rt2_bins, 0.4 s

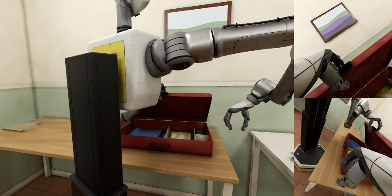R 490 -341 233, 0 0 -100, -26 96 0, 39, tips 14 23 134, 25 78 135, 6 79 135, -12 79 132. L 489 133 367, 66 19 -73, -71 -19 -68, 43, tips 14 -21 134, 25 -80 135, 6 -80 135, -11 -81 132. Base. Camera -393 -532 509, 73 67 -14, 67 -74 -2

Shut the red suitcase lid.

0 128 128 128 128 128 128 158 128 128 128 128 128 128 128 128 128 128 128 128 107 118 100 132 117 120 150 128 128 128 128 128 128 128 128 128 128 128 128 128 128 128
